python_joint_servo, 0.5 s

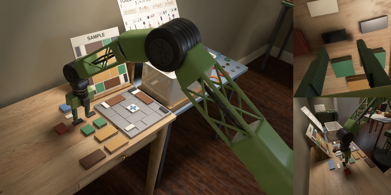R joints -7 52 77 0 51 9, 1011 112 36, -1 0 -100, -4 -100 0, 50. Torso joints 533. Base. Camera 242 667 890, 48 -63 -61, -74 -66 10
arm.servo_j([-0.117, 0.916, 1.347, 0.000, 0.886, 0.153])
arm.gripper.move(0.050)
torso.move(0.533)
base.move(0.000, 0.000, 0.000)

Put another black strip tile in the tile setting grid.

arm.servo_j([-0.126, 0.944, 1.306, 0.000, 0.892, 0.154])
